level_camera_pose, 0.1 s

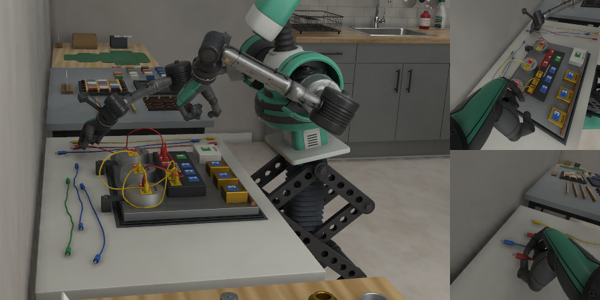R -448 652 2123, -46 88 -14, -29 0 96, 1, tips 17 34 106, 18 56 108, 7 44 65, -9 41 58, -21 40 52. L -33 419 1643, 38 90 23, 86 -25 -44, 12, tips 18 -28 106, 17 -66 108, 7 -43 74, -10 -41 66, -22 -39 60. Base. Camera 680, 1 29 96, 100 -4 0
R388663781454588486471500596001t500500500i500500500m500500500r500500500l500500500 L492605661538590523586475456012t500500500i500500500m500500500r500500500l500500500 B500500500

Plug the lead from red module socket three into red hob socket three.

R391653779475596485447499585000t500503499i500496498r499501499l501500500 Lr500500499
